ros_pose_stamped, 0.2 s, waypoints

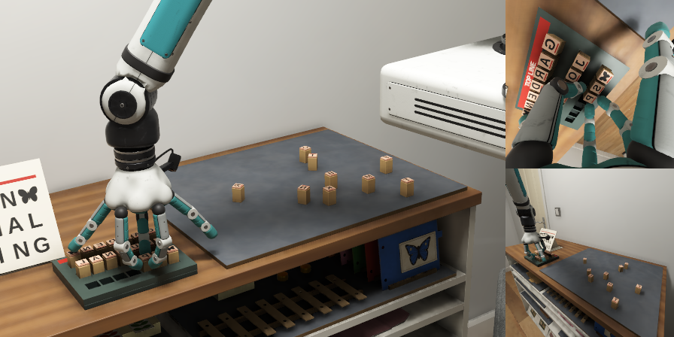R 443 432 893, 0 0 -100, -88 47 0, 27, tips 0 -23 147, 106 -34 135, 12 17 147, -13 17 147, -108 -35 134. Base. Camera -530 916 1444, 76 -54 -36, -59 -80 -4
pose: {position: {x: 0.4435, y: 0.4324, z: 0.8927}, orientation: {x: -0.515, y: 0.857, z: 0.000, w: 0.001}}
gripper: {position: 0.0273}
thumb: {thumb_x: 0.0000, thumb_y: -0.0228, thumb_z: 0.1472}
index: {index_x: 0.1064, index_y: -0.0344, index_z: 0.1347}
middle: {middle_x: 0.0124, middle_y: 0.0171, middle_z: 0.1473}
ring: {ring_x: -0.0126, ring_y: 0.0169, ring_z: 0.1468}
little: {little_x: -0.1082, little_y: -0.0350, little_z: 0.1335}
base: {forward: 0.0000, left: 0.0000, turn_left: 0.000}

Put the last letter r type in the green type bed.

pose: {position: {x: 0.4437, y: 0.4322, z: 0.9075}, orientation: {x: -0.515, y: 0.857, z: 0.000, w: 0.001}}
gripper: {position: 0.0344}
thumb: {thumb_x: 0.0000, thumb_y: -0.0252, thumb_z: 0.1472}
index: {index_x: 0.1116, index_y: -0.0364, index_z: 0.1305}
middle: {middle_x: 0.0152, middle_y: 0.0202, middle_z: 0.1467}
ring: {ring_x: -0.0149, ring_y: 0.0205, ring_z: 0.1469}
little: {little_x: -0.1120, little_y: -0.0368, little_z: 0.1297}
